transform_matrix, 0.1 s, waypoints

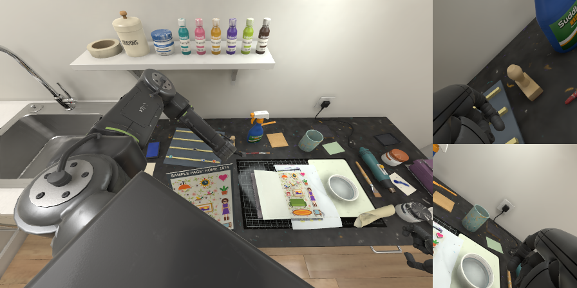R 378 -379 234, 28 9 -95, 91 28 30, 22, tips 14 15 90, 14 63 92, 6 37 62, -8 34 55, -18 33 50. L 469 204 76, 0 0 -100, -86 -51 0, 14, tips 14 -21 91, 14 -58 91, 5 -36 62, -9 -33 55, -18 -33 50. Base. Head 31 54. Camera 114 37 697, 49 30 -81, 52 -85 0
right matrix: -0.293 0.913 0.283 0.378 0.956 0.279 0.089 -0.379 0.003 0.297 -0.955 0.234; gripper: 0.022; thumb: 0.014 0.015 0.090; index: 0.014 0.063 0.092; middle: 0.006 0.037 0.062; ring: -0.008 0.034 0.055; little: -0.018 0.033 0.050
left matrix: 0.513 -0.858 0.005 0.469 -0.858 -0.513 0.002 0.204 0.001 -0.005 -1.000 0.076; gripper: 0.014; thumb: 0.014 -0.021 0.091; index: 0.014 -0.058 0.091; middle: 0.005 -0.036 0.062; ring: -0.009 -0.033 0.055; little: -0.018 -0.033 0.050
base: 0.000 0.000 0.000
head: 0.549 0.950

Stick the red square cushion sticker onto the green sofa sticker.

right matrix: -0.296 0.913 0.280 0.378 0.955 0.282 0.090 -0.379 0.003 0.294 -0.956 0.234; gripper: 0.023
left matrix: 0.419 -0.908 -0.001 0.423 -0.908 -0.419 0.000 0.242 0.000 0.001 -1.000 0.064; index: 0.015 -0.057 0.091
head: 0.534 0.938
